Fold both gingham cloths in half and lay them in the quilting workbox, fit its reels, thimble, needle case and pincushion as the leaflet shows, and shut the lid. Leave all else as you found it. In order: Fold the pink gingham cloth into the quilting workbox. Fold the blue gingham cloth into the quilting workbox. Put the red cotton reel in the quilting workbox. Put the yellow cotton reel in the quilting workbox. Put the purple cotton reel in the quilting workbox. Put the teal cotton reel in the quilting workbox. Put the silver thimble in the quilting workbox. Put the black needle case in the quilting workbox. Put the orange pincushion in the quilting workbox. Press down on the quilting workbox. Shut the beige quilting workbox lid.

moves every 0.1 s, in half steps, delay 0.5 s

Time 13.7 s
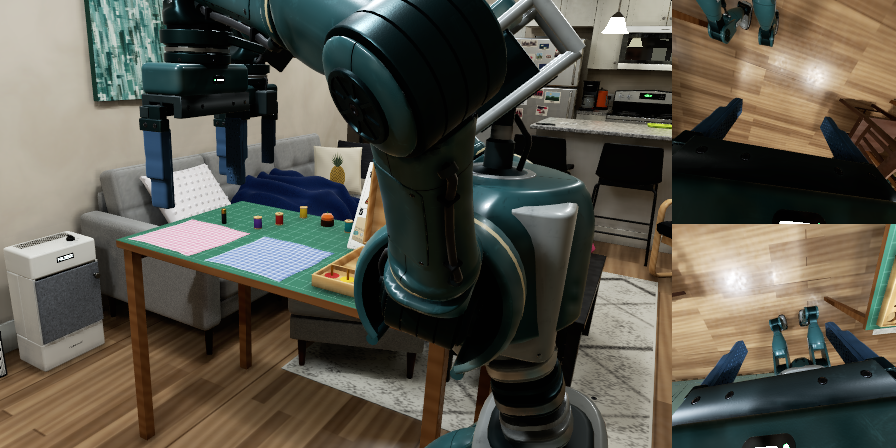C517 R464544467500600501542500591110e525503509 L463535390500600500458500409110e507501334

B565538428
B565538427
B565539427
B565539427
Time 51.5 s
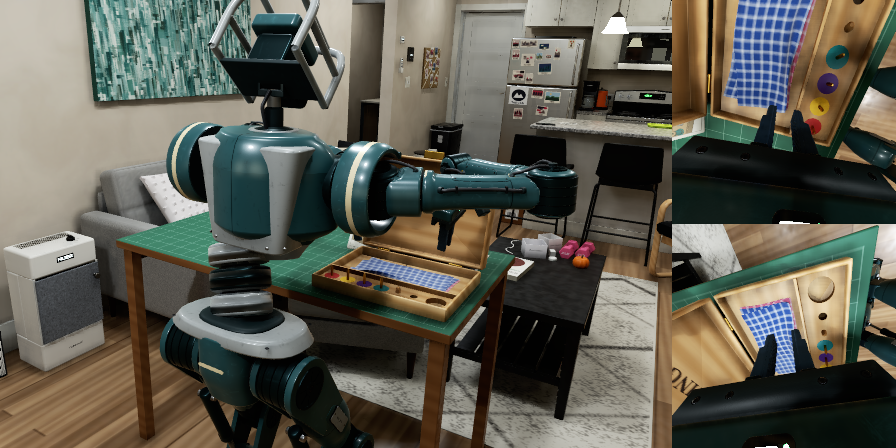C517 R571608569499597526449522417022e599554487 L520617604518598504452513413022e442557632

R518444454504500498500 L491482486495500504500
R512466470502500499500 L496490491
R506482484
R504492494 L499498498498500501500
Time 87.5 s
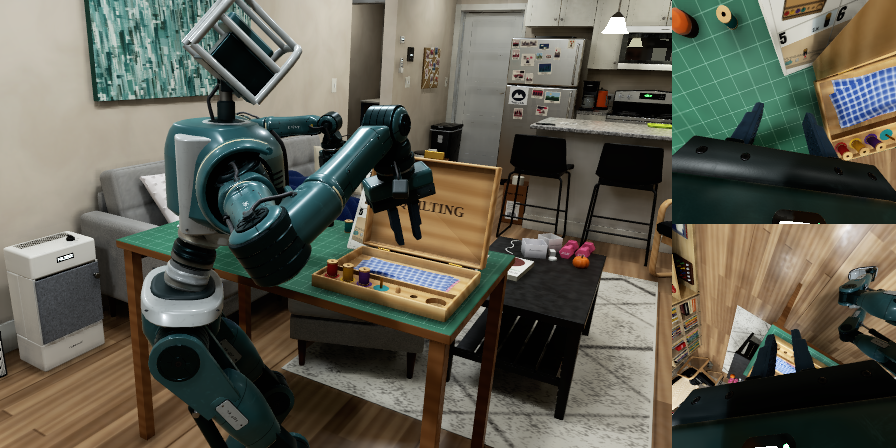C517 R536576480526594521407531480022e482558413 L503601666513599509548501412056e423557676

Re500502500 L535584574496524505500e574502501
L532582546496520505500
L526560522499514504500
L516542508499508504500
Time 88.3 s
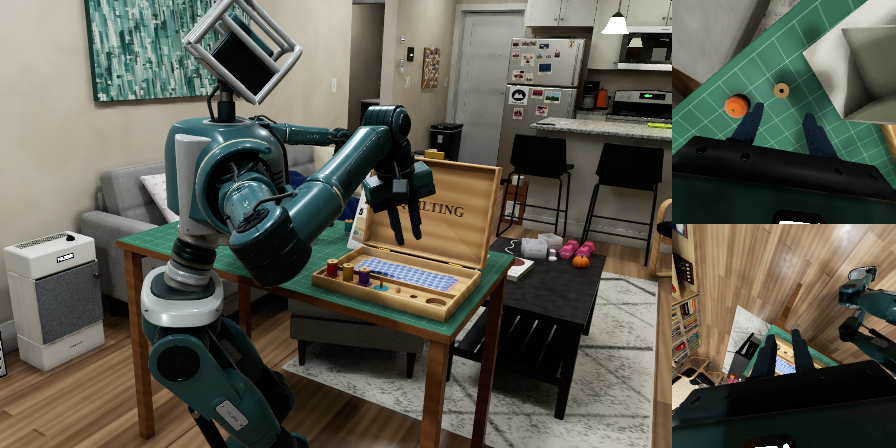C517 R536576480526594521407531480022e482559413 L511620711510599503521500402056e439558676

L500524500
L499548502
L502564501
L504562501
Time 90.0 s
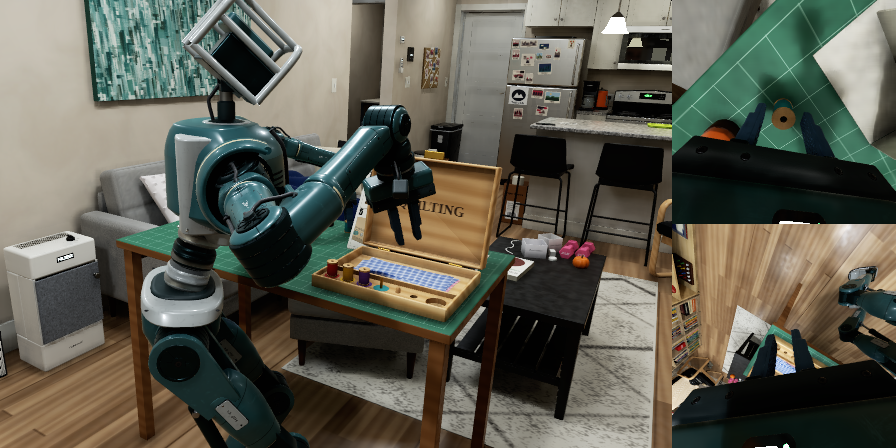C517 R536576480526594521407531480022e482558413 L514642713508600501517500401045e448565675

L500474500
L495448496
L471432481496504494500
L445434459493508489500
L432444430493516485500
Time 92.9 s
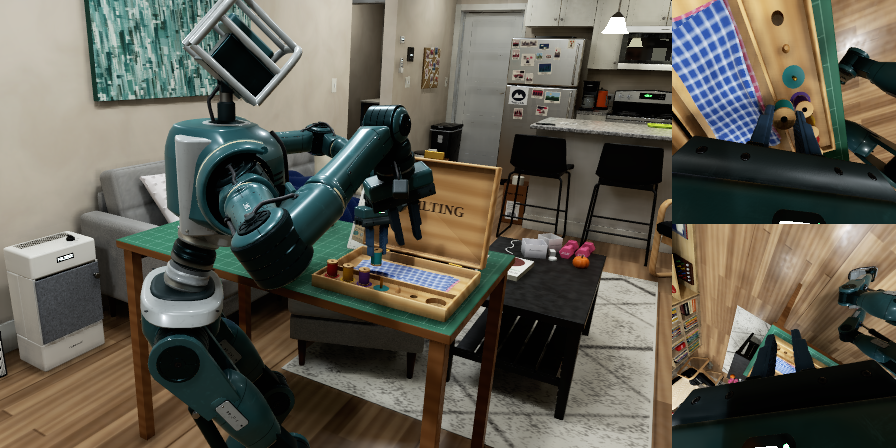C517 R536577480526594521407530480022e483559413 L532624584505600493413501451028e490559652

hold
L501504503
L503508503
L501514503
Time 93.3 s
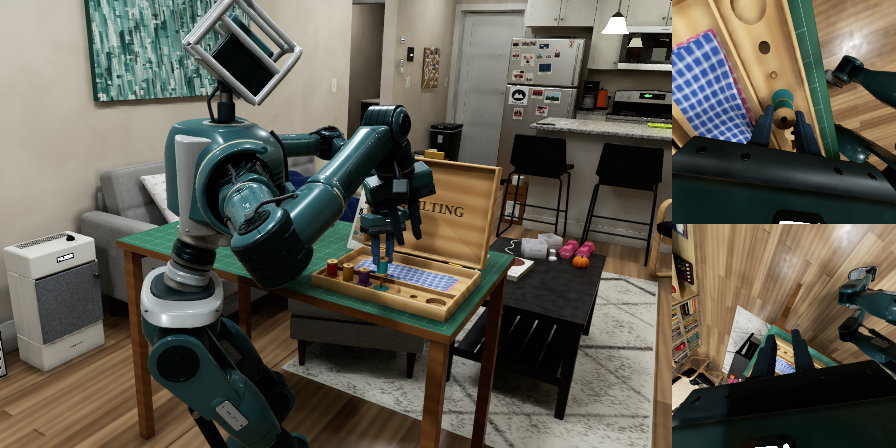C517 R536576480526594521407531480022e483559413 L535626576504600492412500452028e495560645

L500520500
L500524500
L500526500
L500526500
L500524500
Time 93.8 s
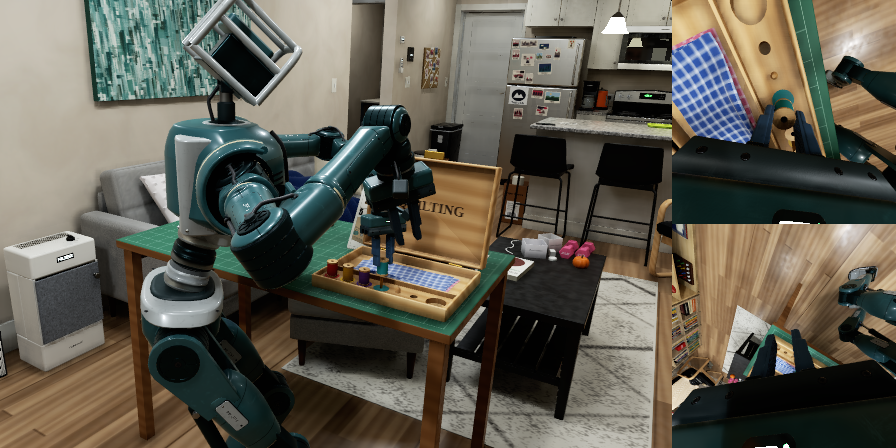C517 R536576480526594521407531480022e483559413 L535626576504600492412500452028e495560645

L500522500
L500522500
L500514500
hold
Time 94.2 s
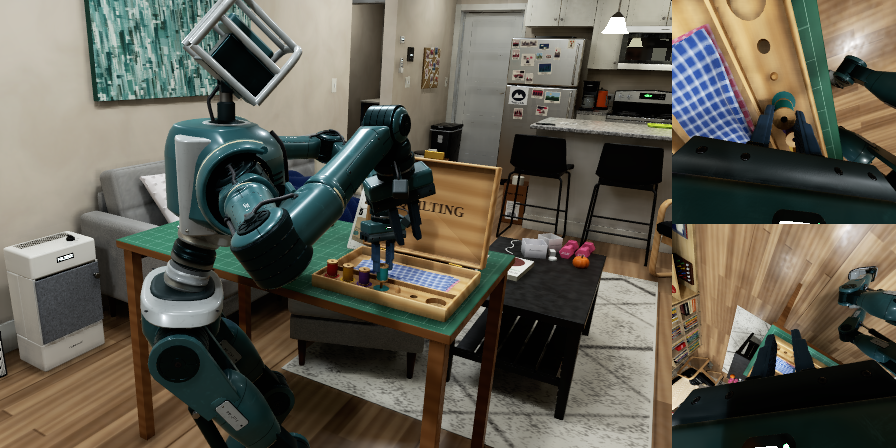C517 R536576480526594521407531480022e483559413 L535631576504600492412500452028e495563644

hold
L500504500499500502510
hold
hold
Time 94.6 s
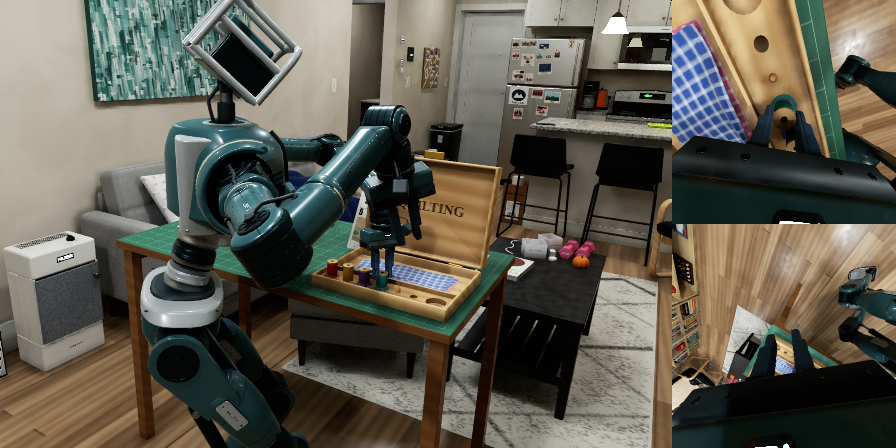C517 R536576480526594521407531480022e483559413 L535636576504600492412500452028e496565644

hold
L500496500
L502474501
L500448506500500500506
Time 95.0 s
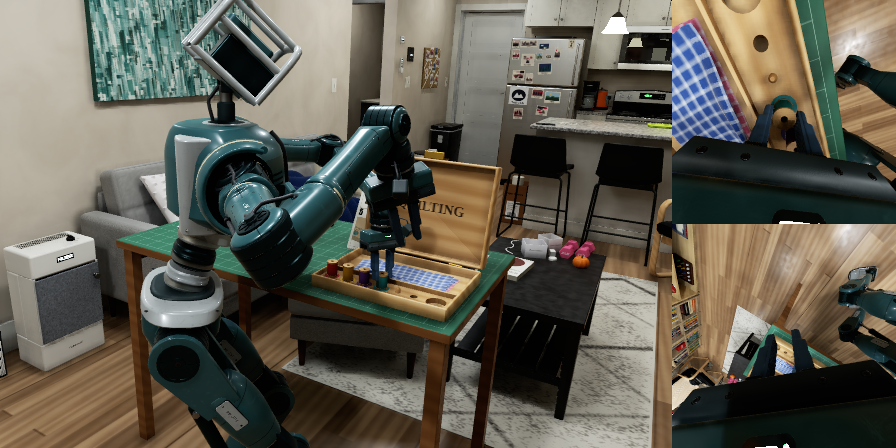C517 R536577480526594521407531480022e483559413 L535636576504600492412500452035e496566644

L486434533
L470438566
L456462599497500501500e424476579
L447486617497502503500e401488590
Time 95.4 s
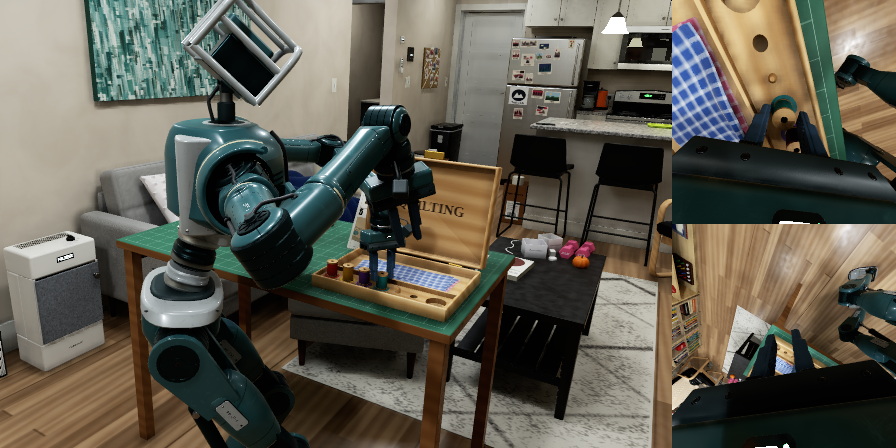C517 R536576480526594521407530480022e483559413 L535636576504600492412500452038e496566644

L441502627497502503500e386498584
L440506629e376502576
L438510629499498502500e369500561
L436512628
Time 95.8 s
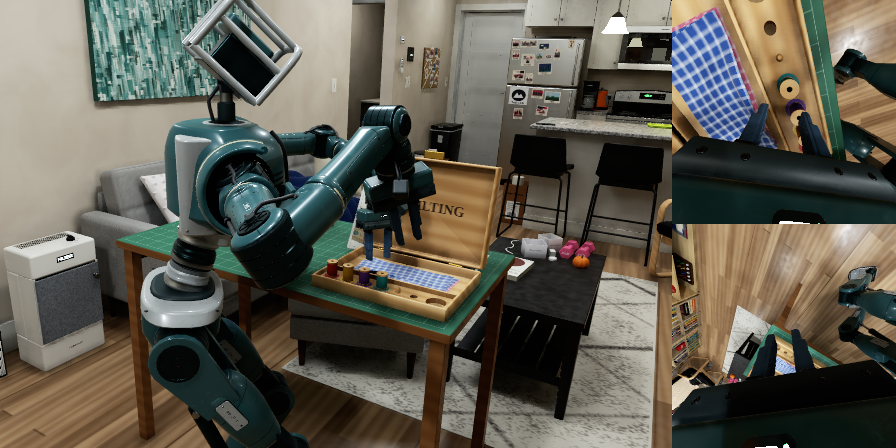C517 R536576480526594521407531480022e483559413 L531623585504600492412500452044e491560651

L436512628
L435512627
L435512627
L435512627502498501500
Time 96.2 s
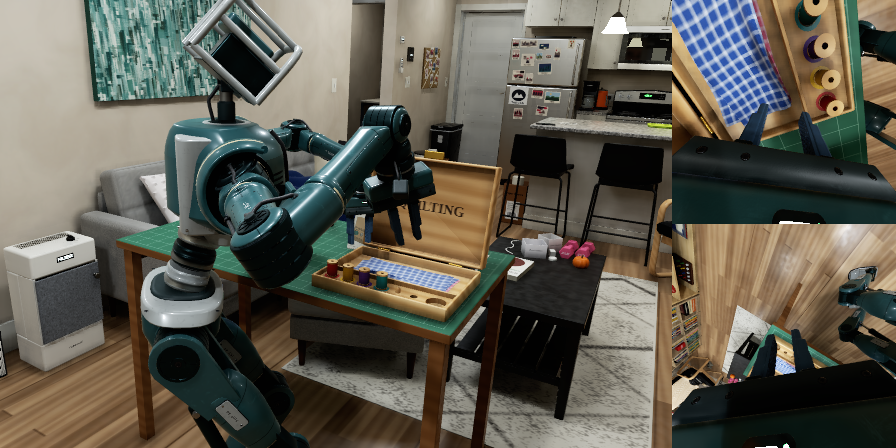C517 R536576480526594521407531480022e483559413 L519623612503599490412498453044e467558668

L435512625
L435512625504498499500
L435512627
L434512629504498501500
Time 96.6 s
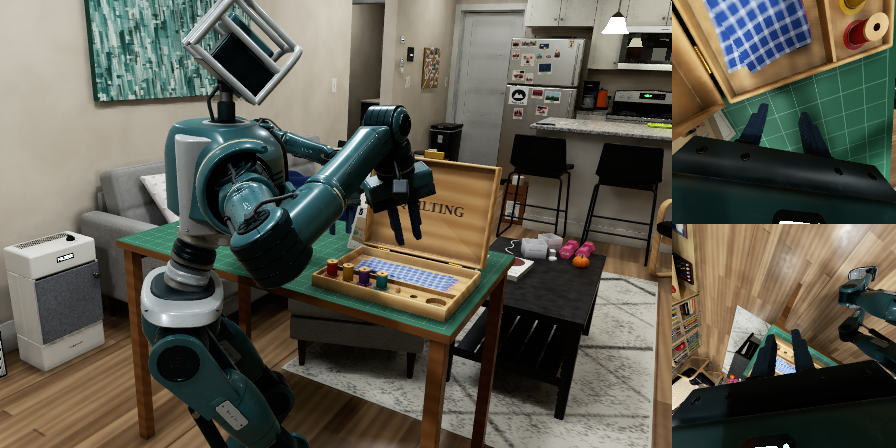C517 R536576480526594521407530480022e483559413 L505626638502599489412497452044e440559676

L434510629506498502500
Re500498500 L434508629506496502500e462504488
L436506628506496500500
L438506629508496501500
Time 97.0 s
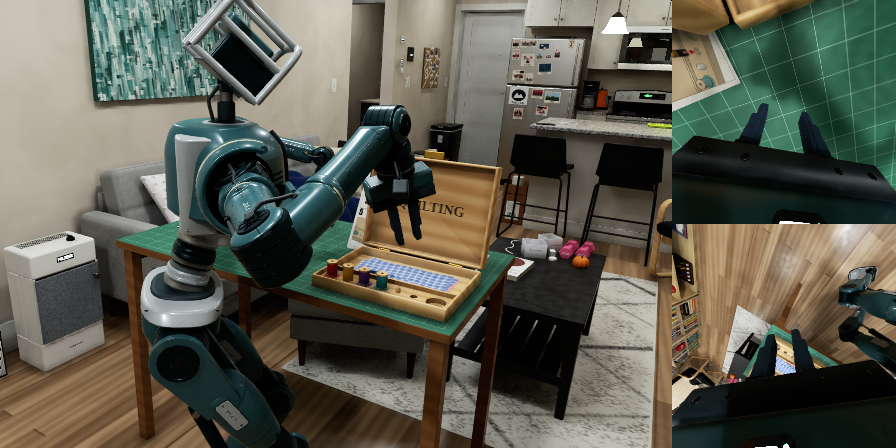C517 R536576480526594521407531480022e483559413 L491628665503600491413498451044e418560675

L436506630509496503500
L435502632509496503500
L435502632511498504500
L436502630512498507500
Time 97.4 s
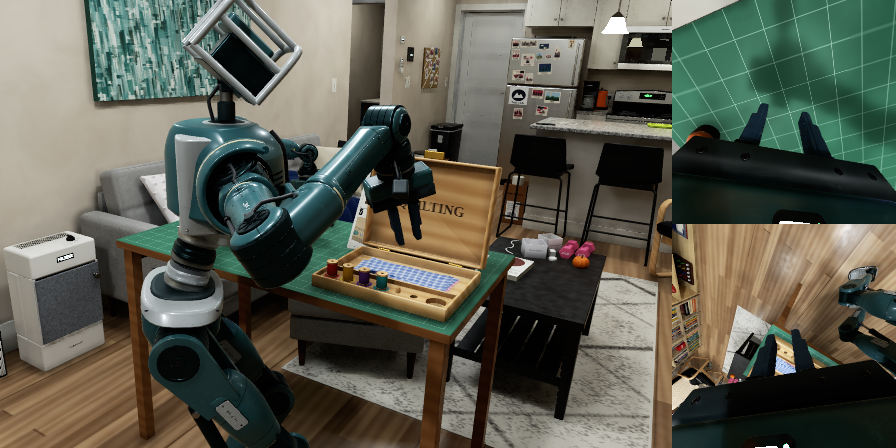C517 R536576480526594521407531480022e483559413 L477630692502600493414498449044e407560672

L442500617514500507500
L454498596512500507500
L469500567511500504500
L482500544508502503500
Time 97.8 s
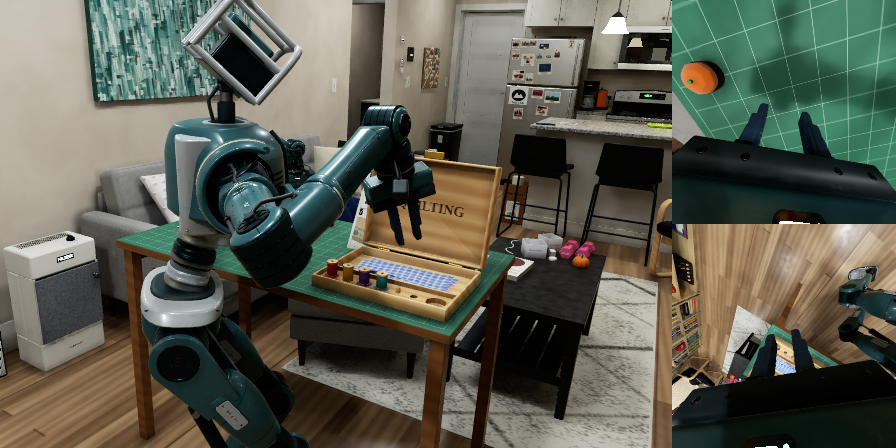C517 R536576480526594521407531480022e483559413 L463631718500600498416499446044e406560672

L494500521
hold
hold
hold
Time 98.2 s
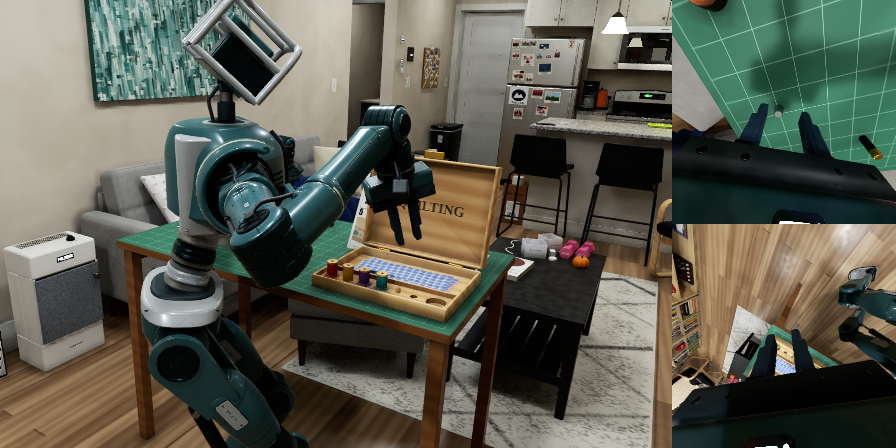C517 R536576480526594521407531480022e483559413 L451631741496600505416500446044e414560674

L496524505
L494548511
L494562511
L495562507
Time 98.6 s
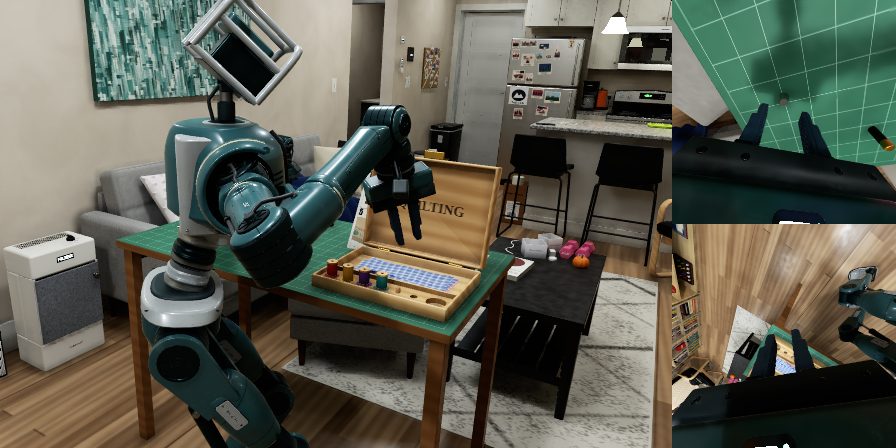C517 R536576480526594521407531480022e483559413 L449631744495600508415500447044e418561675

L497552503500498500500
L497536501
L499518502
hold
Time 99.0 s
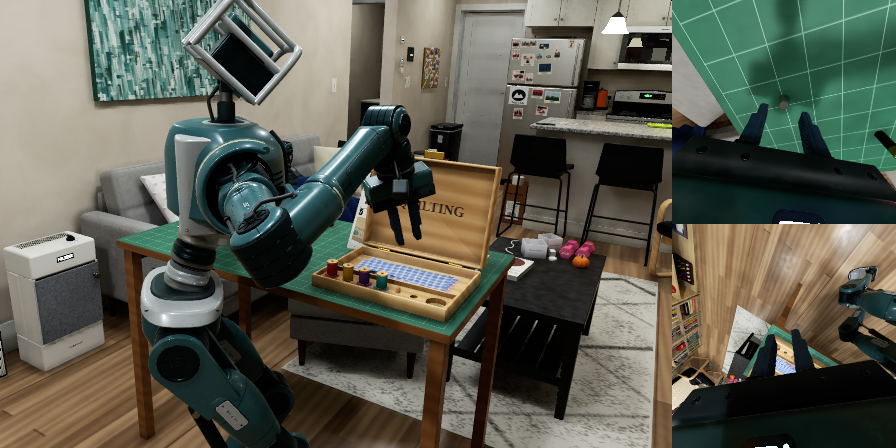C517 R536576480526594521407531480022e483559413 L449637746495600508415500447044e420562675

hold
L500500500500500500466
hold
hold
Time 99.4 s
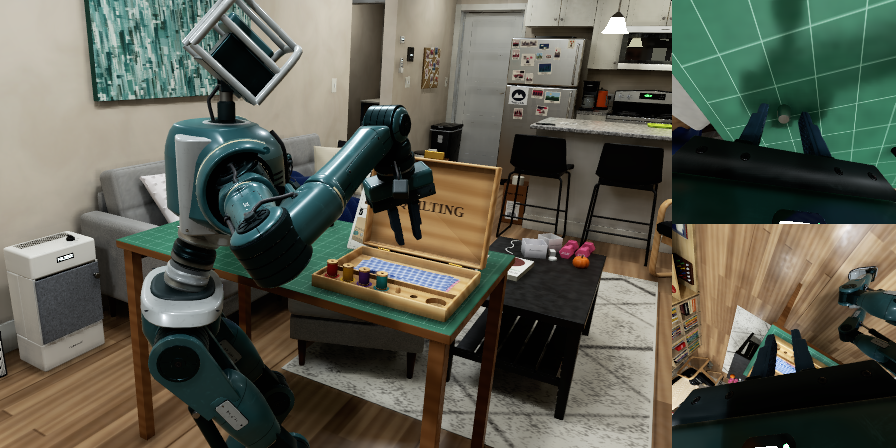C517 R536576480526594521407530480022e483559413 L448647747495600508416500446044e426565676

hold
hold
hold
hold
hold
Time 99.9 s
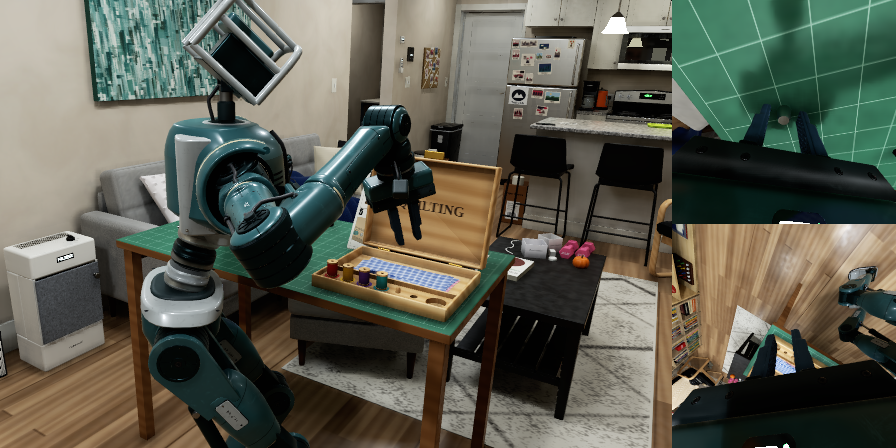C517 R536576480526594521407531480022e483559413 L448647747495600508416500446038e427566676

L503472499
L509448493499502502500
L531446462495504502500
L558462429492506504500
L573480403490508505500
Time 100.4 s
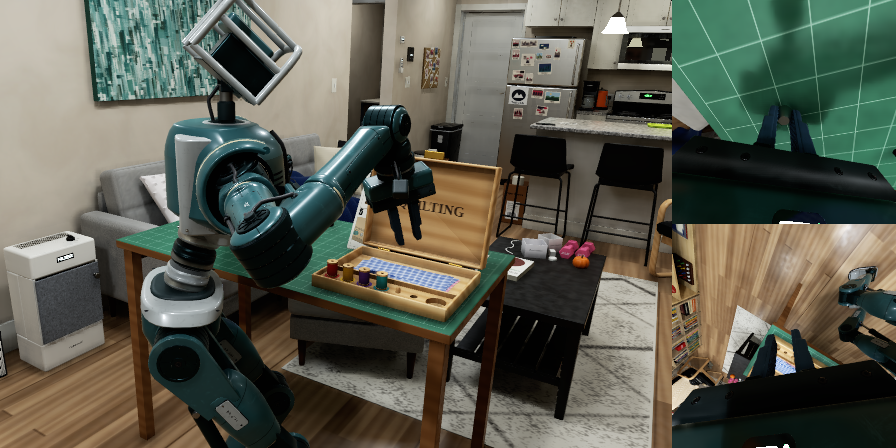C517 R536576480526594521407530480022e483559413 L448647747495600508416500446018e427566676

L577494388488508504500
L573498375490508503500
L566494371493506502500
L559490368
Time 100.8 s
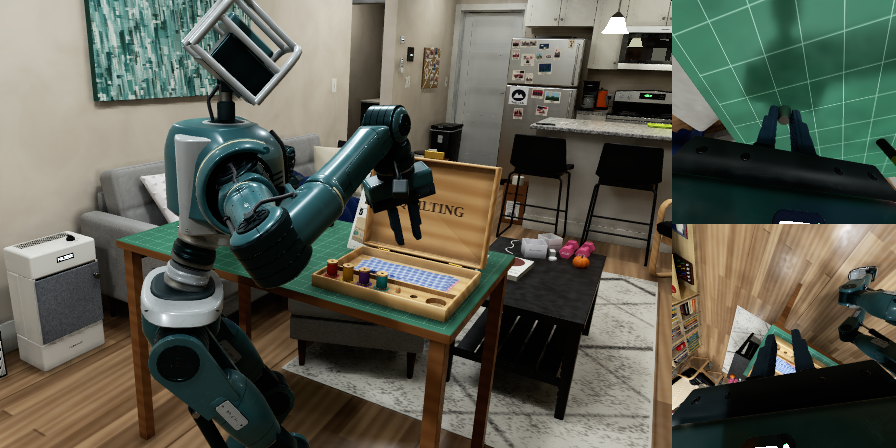C517 R536576480526594521407531480022e483559413 L452638742494600506415498448018e422562676

L557490367496502501500
L553488366
L553486366496502499500
L551486365
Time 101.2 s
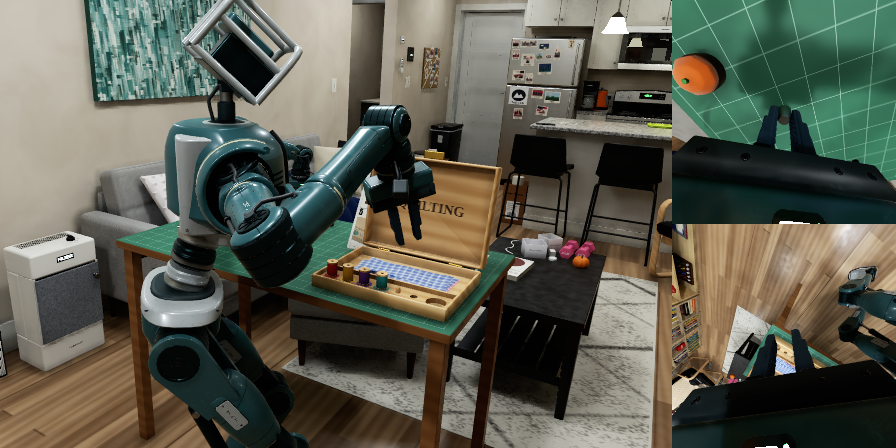C517 R536577480526594521407530480022e483559413 L468636718491600501412493453018e415560675

L553486366
L555486367498502499500
L557486367e571506511
L557488372500502500500e588504509
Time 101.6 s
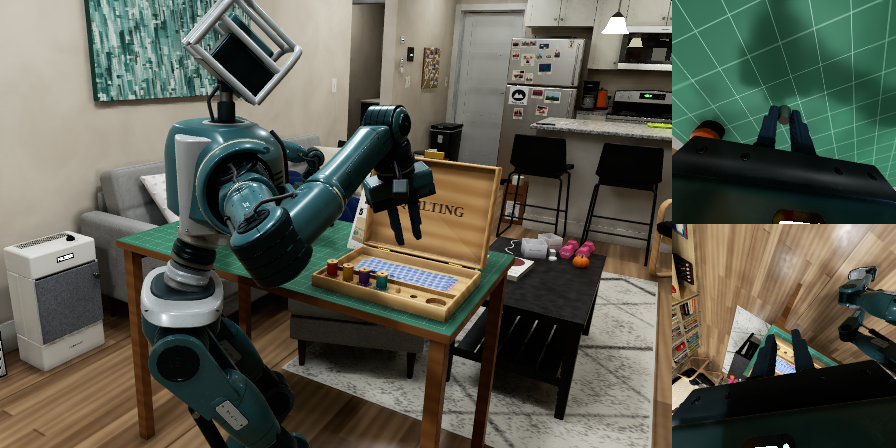C517 R536576480526594521407530480022e483559413 L479634691491600500411492454018e413560674

L561490373501504498500e603502503
L565490375501506498500
L569490376501506498500
L573492380503506499500
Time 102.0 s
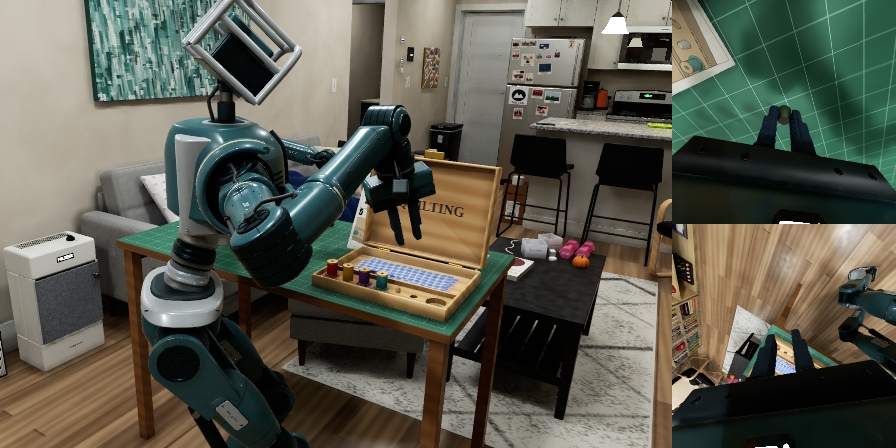C517 R536576480526594521407530480022e483559413 L491630664493600500411494455018e420561676

L577494383503506497500
L578496384503506497500
L578498384501506496500e626502429
L577500381501506496500
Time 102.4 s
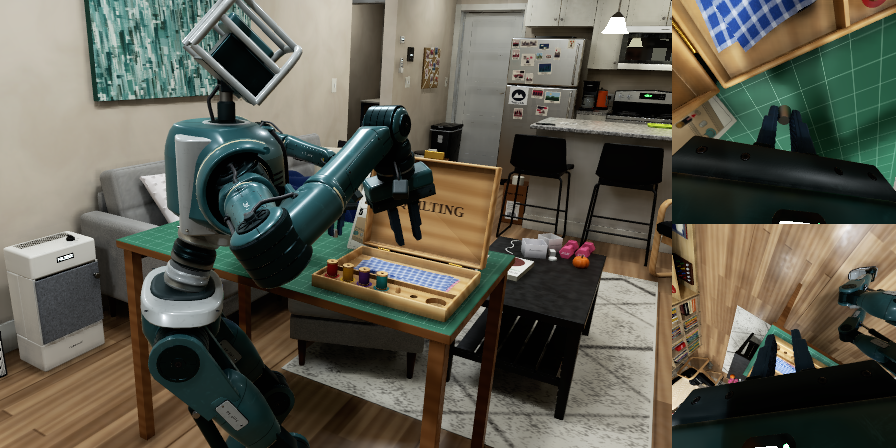C517 R536577480526594521407530480022e483559413 L504628637494600502409495458018e441562676

L575502381503506497500
L572506379503504499500
L568508382503504499500
L559508396503502499500
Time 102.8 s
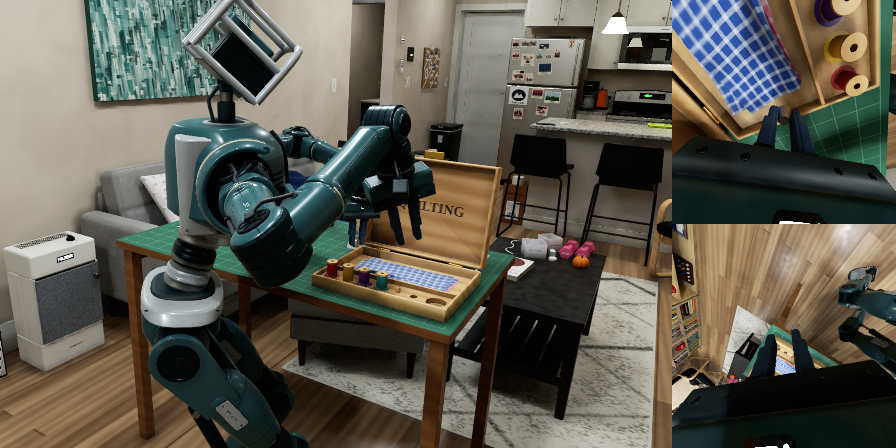C517 R536576480526594521407531480022e483559413 L520627613495600505408497462018e469564667

L549508413503502499500
L532508441
L519506466
L509502486
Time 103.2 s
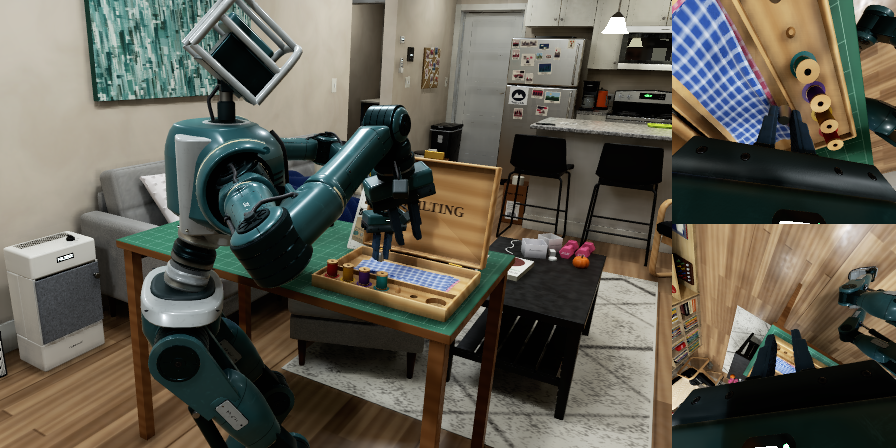C517 R536577480526594521407530480022e483559413 L536628588496600507406499465018e492565648

hold
hold
hold
L502504501
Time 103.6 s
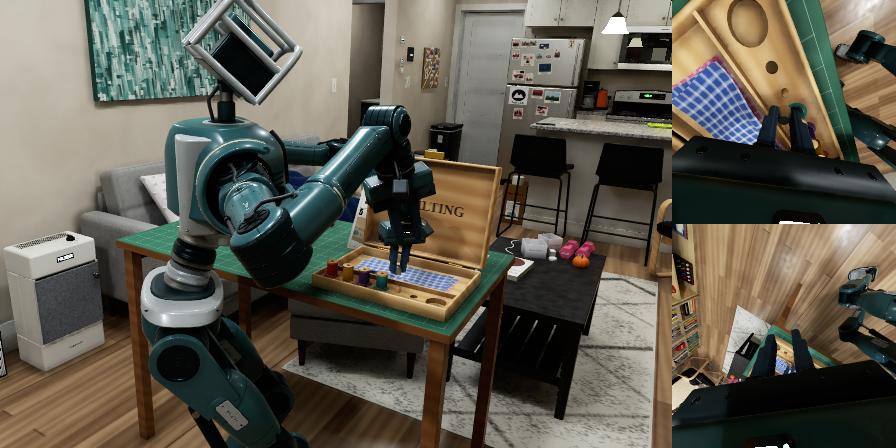C517 R536577480526594521407530480022e483559413 L544629571496600509406500466018e504566629

L503508499
L501516498
L501524498
L500528500
L500528500
L500528500
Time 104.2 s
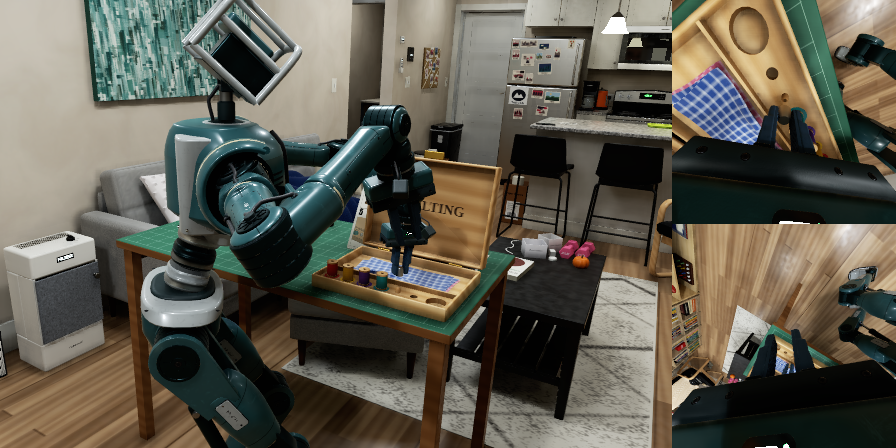C517 R536576480526594521407531480022e483559413 L545629570497600509406500466018e504567627

L500528500
L500528500
L500524500
L500516500
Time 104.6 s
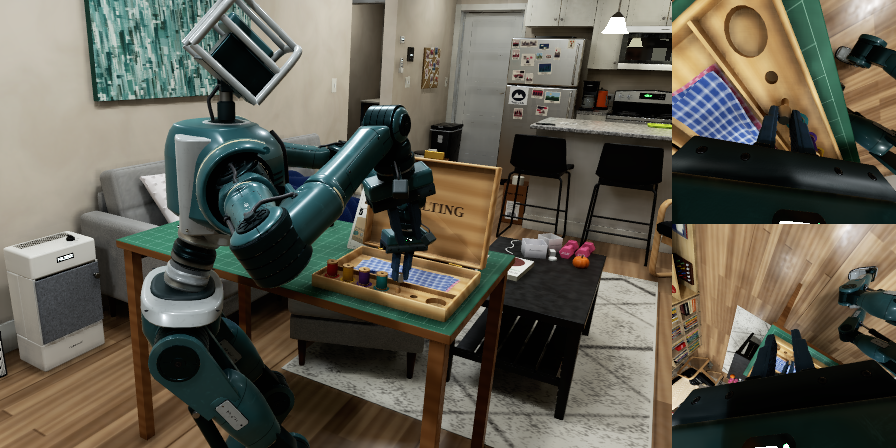C517 R536576480526594521407530480022e483559413 L545634570496600509406500466018e504569626

hold
hold
L502504501500500500510
hold
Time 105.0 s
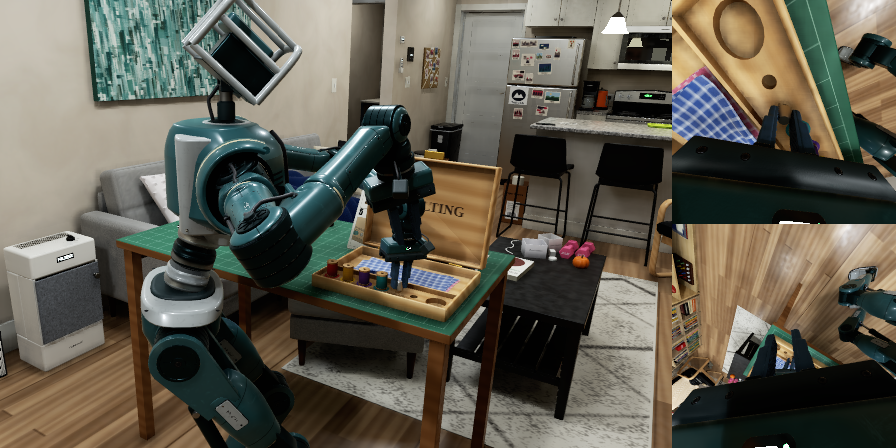C517 R536576480526594521407531480022e483559413 L545639570496600509406500466018e504572626

hold
hold
L498486499
L500462500
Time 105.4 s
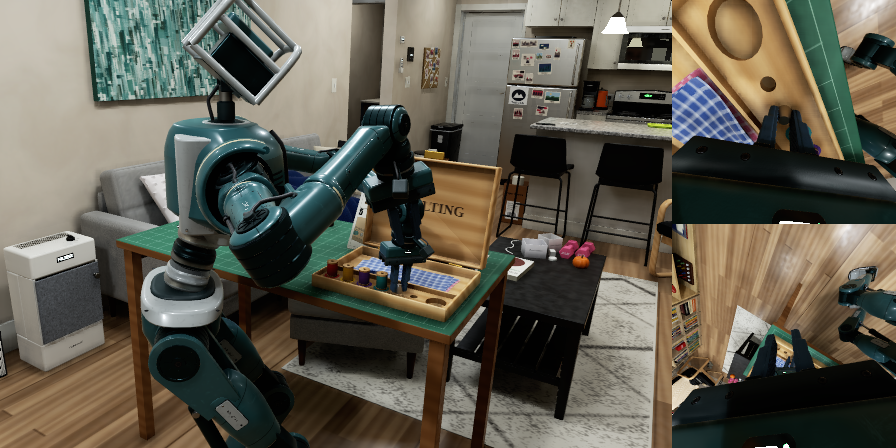C517 R536576480526594521407531480022e483559413 L545641570497600509406500466018e504573626

L499430504500500500514
L493404512499502497500
L479394533
L461404560497502497500
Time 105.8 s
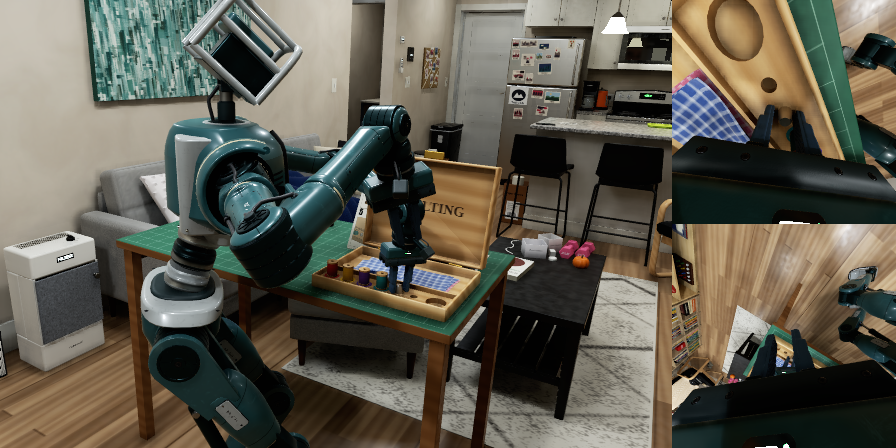C517 R536577480526594521407530480022e483559413 L545642570497600509406500466028e504573626

L443428586
L431460603498496499500
L425484611499492502500
L422500616501490504500e402494599
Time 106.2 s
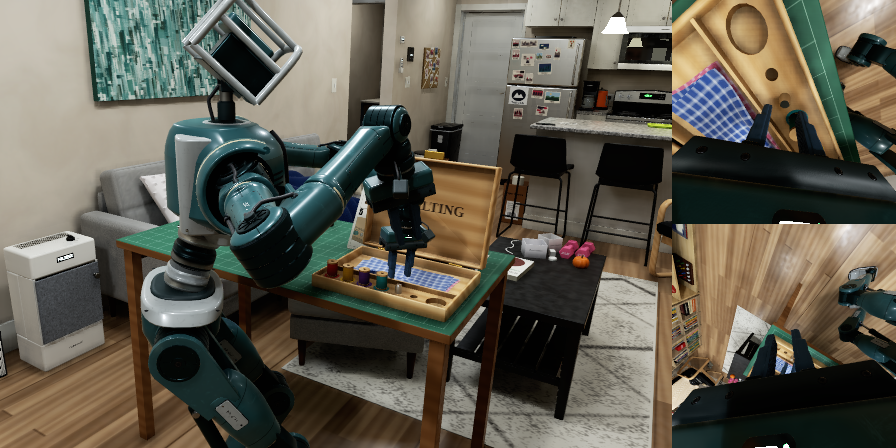C517 R536577480526594521407530480022e483559413 L545632571497600509406500466034e504566629

L421506618500490506500e393496591
L422510616500490506500
L422512614500490506500
L422516614500488506500
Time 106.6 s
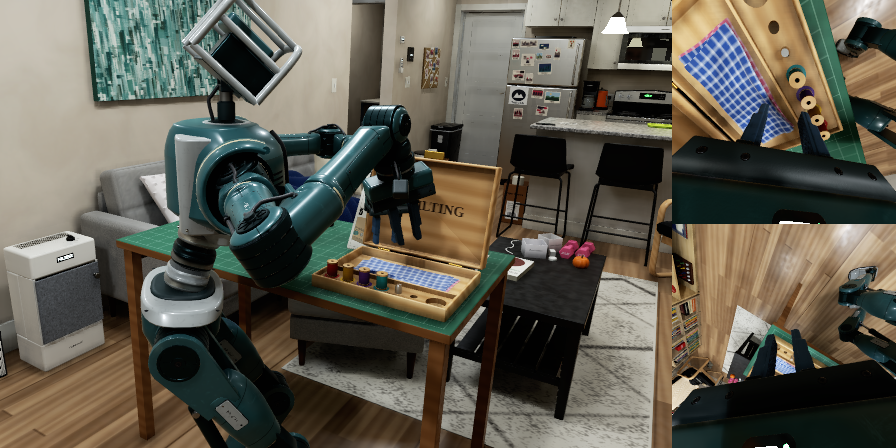C517 R536576480526594521407531480022e482559413 L534613587500600507406502467042e494559647

L420516614500486506500
L418514613501486504500
L415512610501486504500
L414512607501484504500
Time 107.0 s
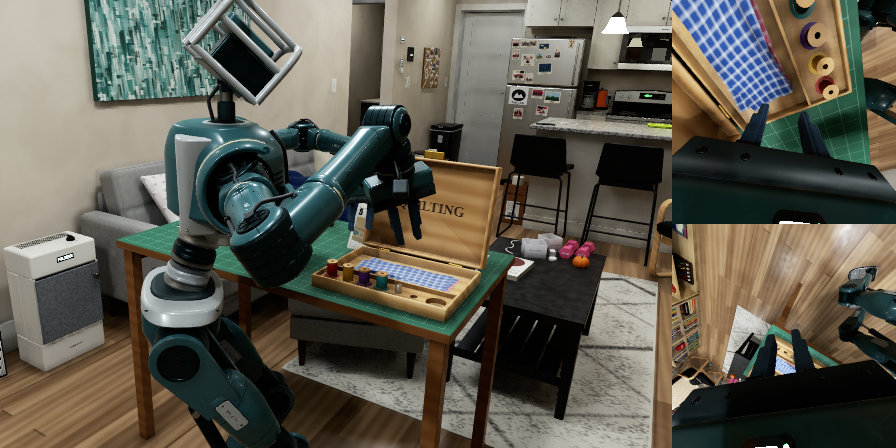C517 R536576480526594521407531480022e483559413 L518613611497600506408500460042e472558666

L412510606501482503500
L412508602499482502500
L409508599499480502500
L404508599500478500500e388498463
